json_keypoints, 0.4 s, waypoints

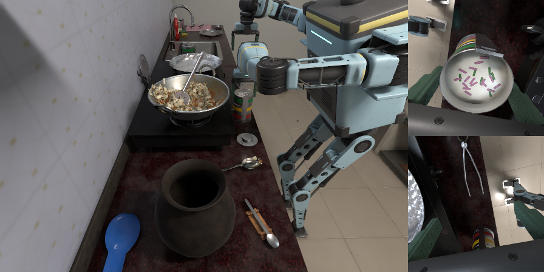R 345 -370 1073, 1 1 -100, -100 2 -1, 110. L 377 -111 933, 1 0 -100, 100 -2 1, 93. Base. Camera 600 857 1453, -2 -78 -62, -100 4 -1
{"right": {"points": [343.7, -370.9, 1192.9, 409.6, -371.3, 1073.4, 279.6, -368.9, 1072.4]}, "left": {"points": [376.6, -110.4, 1052.6, 433.8, -111.9, 932.9, 320.7, -109.5, 932.3]}, "base": [0.0, 0.0, 0.000]}

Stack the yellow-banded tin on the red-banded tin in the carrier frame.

{"right": {"points": [344.6, -370.8, 1192.8, 409.6, -370.5, 1072.9, 279.6, -369.4, 1072.8]}, "left": {"points": [377.4, -110.9, 1048.2, 430.9, -111.4, 928.1, 323.7, -110.1, 928.2]}}
